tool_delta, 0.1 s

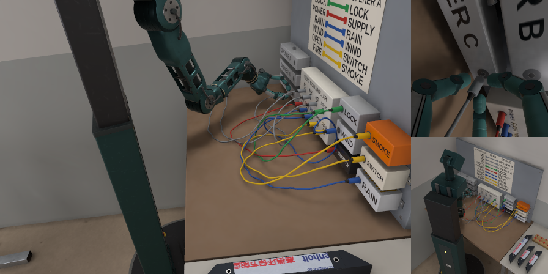R 289 542 1186, 88 45 -13, 22 -65 -73, 27, tips 0 -23 152, 18 10 152, -20 11 152. Base. Camera 605, -6 52 85, 99 11 0

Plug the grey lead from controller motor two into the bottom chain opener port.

R493497498494516500501t500499500i501501500m500500500 B500500500
